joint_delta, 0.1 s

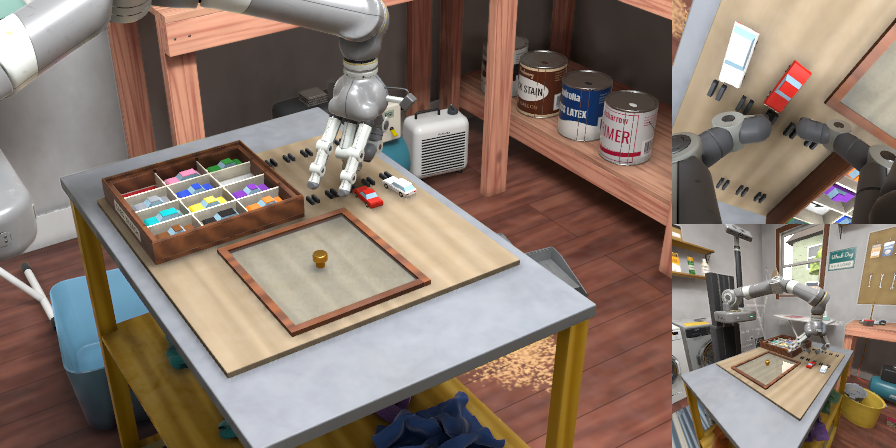R joints -29 73 -61 63 34 88 99, 775 16 86, -2 -1 -100, -87 -50 2, 22, tips 0 -24 158, 30 124 158, 0 21 160, -30 124 157. Torso joints 769. Base. Camera -33 -1313 914, 42 74 -52, 86 -51 -4

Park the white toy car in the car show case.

R556543479386533526656499t500500500i500500500m500500500r500500500 B500500500
